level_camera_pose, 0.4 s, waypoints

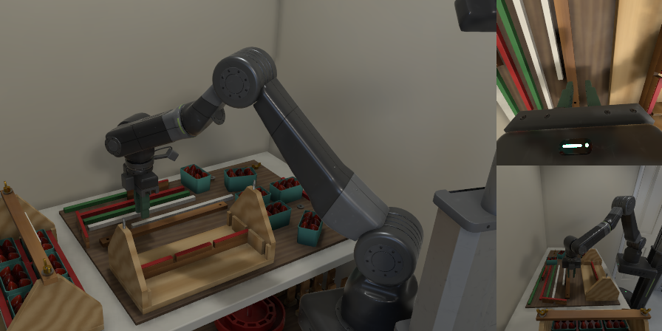R -235 742 1181, 1 100 0, 57 -1 -82, 23. Base. Camera 834, 2 45 89, 100 -5 0
R441685545501600500557499418023 B500500500

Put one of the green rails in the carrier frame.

R413693568500600500557500418023
